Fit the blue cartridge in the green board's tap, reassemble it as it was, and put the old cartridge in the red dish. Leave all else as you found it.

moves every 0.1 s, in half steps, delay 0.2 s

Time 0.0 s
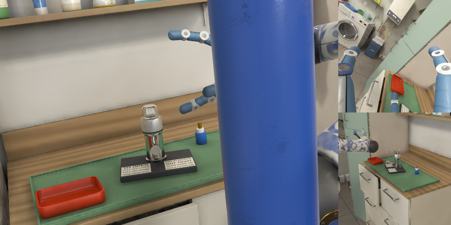C515 R504534424406508468467487594142t500418647i571541647m429541647e597517371

hold
R499502502498500499500
R493508505494498492500
R484520510484496479500e469468526
R473534517475494464500e445444535
R466540519470496452500e422428542
R467538522467498442500e402418541
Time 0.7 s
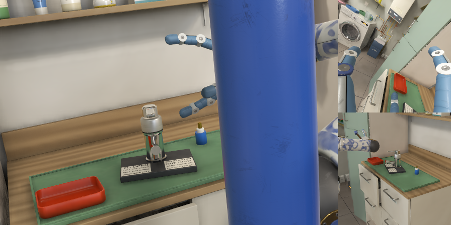C515 R503536425407513466465495594142t500418647i571541647m429541647e594514374

R469530522469502433500e384412532
R471514520476506429500e372412514
R473494517484512430500e370418495
R477474512492516437500e375430476
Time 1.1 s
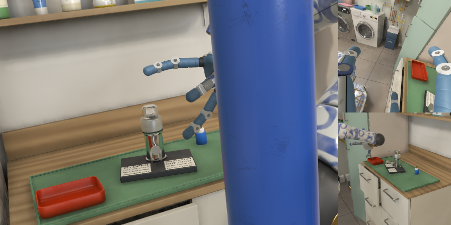C515 R497545429418539458469530590142t500418647i571541647m429541647e575498382

R481458508499516445500e390444464
R483452502504516454500e411458461
R487458497504514467500e437470464
R491470495504508480500e461482476
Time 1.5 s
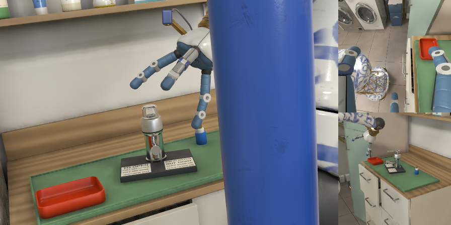C515 R493541432439569461496546589142t500418647i571541647m429541647e550483379

hold
R500496500501500498500
hold
R500500500
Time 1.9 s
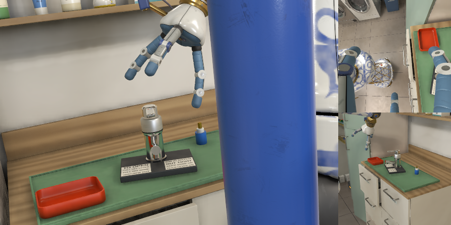C515 R491535432449580467510543590142t500418647i571541647m429541647e540479373

hold
B503495500
B510485500
B519471500
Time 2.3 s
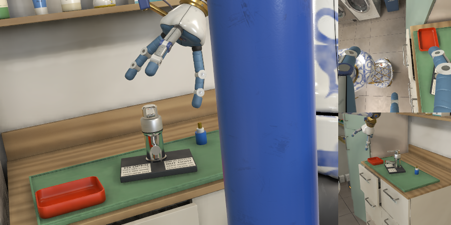C515 R491535432449580467510543590142t500418647i571541647m429541647e540479373

B527460501
B531454501
B530454501
B527458500
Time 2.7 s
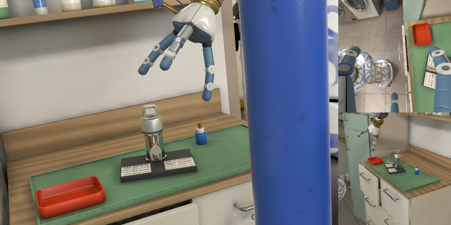C515 R498535446449580467510543590142t500418647i571541647m429541647e546479385

B522468500
B514480500
hold
hold
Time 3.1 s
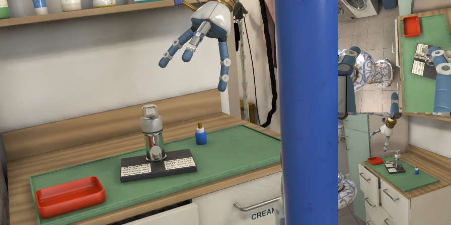C515 R507535463449579467510544590142t500418647i571541647m429541647e556479403

hold
hold
hold
hold
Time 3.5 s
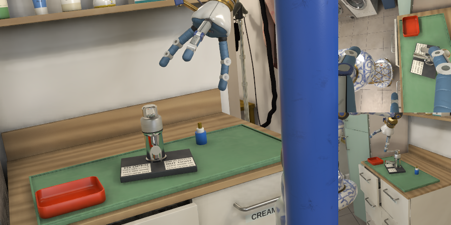C515 R507535463449580467510543590142t500418647i571541647m429541647e557479405

hold
R499502502
R496506502499504494500
R489514504500508487500
R482520506501514480500e473494496
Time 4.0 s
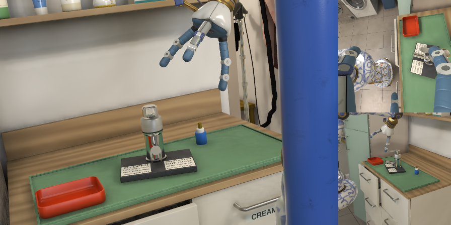C515 R507535464449580467510543590142t500418647i571541647m429541647e557479405

R478526508502518476500e462492492
R474528510504524470500e459492487
R473526511508528468500e458492481
R473520511512530469500e458492476
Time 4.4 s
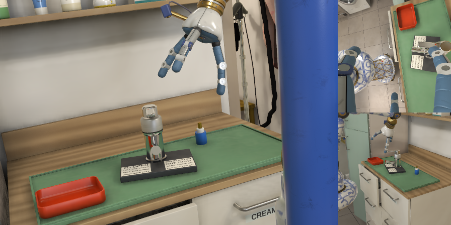C515 R504540465459587472526540588142t500418647i571541647m429541647e552478405

R473514511518532471500e460490467
R473506514522534474500e465490464
R473494514525534479500e472492462
R476486514527534486500e480492458
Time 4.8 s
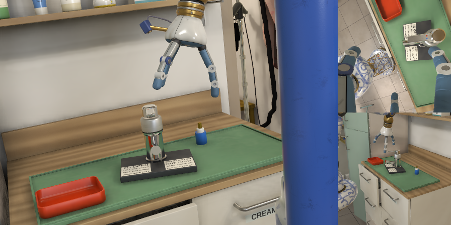C515 R498544469475596489553523581142t500418647i571541647m429541647e544476401

R477480512528532492500e487492459
R478476511525528497500e493494464
R480476509523524501500
R482476509519520502500
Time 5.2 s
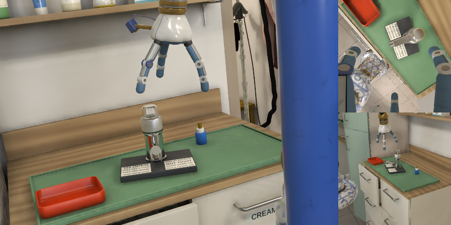C515 R494541472484598512573504569142t500418647i571541647m429541647e539475393

R486480507515514504500
R490486502510510503500
R494492501
R497498500502502501500
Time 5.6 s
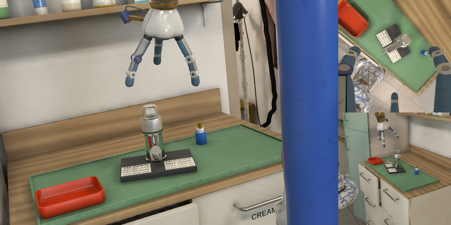C515 R490537475484595526581497558142t500418647i571541647m429541647e539474387

hold
hold
R493510515494500495500t500501500i499500500m501500500
R485520534488500493500t500507500i494497500m506497500
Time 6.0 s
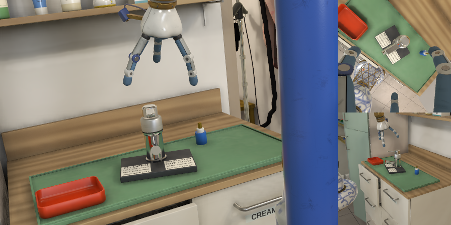C515 R490536474484595528582497557142t500418647i571541647m429541647e540474386

R475530549482498490500t500512500i490494500m510494500
R475534552480498489500t500511500i490494500m510494500
R474536554482500488500t500509500i491495500m509495500
R474538554482500488500t500506500i491495500m509495500
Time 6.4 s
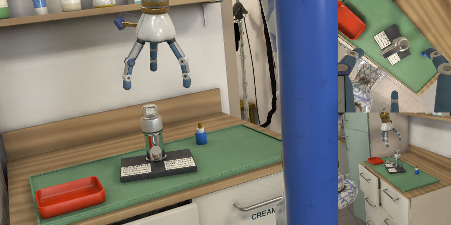C515 R486541482490598518582498558130t500427647i563537647m437537647e535476397

R476540548483500489500t500505500i491495500m509495500
R479546542485500490500t500505500i491495500m509495500
R484554529489500494500t500506500i491494500m509494500
R492558516t500508500i491494500m509494500
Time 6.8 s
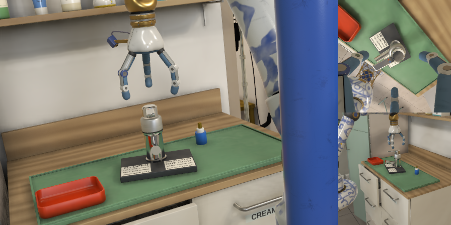C515 R481549492498600505582499558108t500435647i553531647m447531647e526485417

R498546506498500499500t500508500i490494500m510494500
R502534501t500508500i490495500m510495500
R502518501t500508500i490494500m510494500
Rt500508500i496498500m504498500
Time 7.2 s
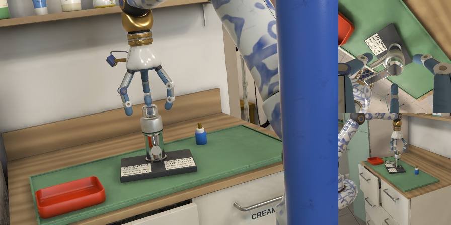C515 R480560495501600500582499558086t500444647i542524647m458524647e522492425

Rt500508500i495497500m504497500
Rt500511500
Rt500504499i492495498m508495498
Rt500515496i479488492m522488492
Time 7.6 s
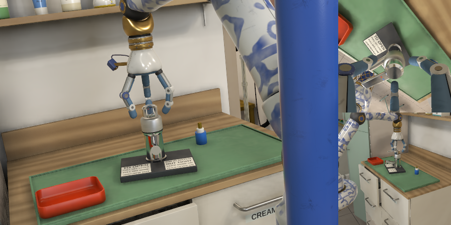C515 R480561495501600500582499558069t500454647i535520647m465520647e522492425

R500500500t500504500i498499500m503499500
R500504500t500508500i498499501m502499501
R498506499t500508501i506503503m494503503
Rt500511500i502501501
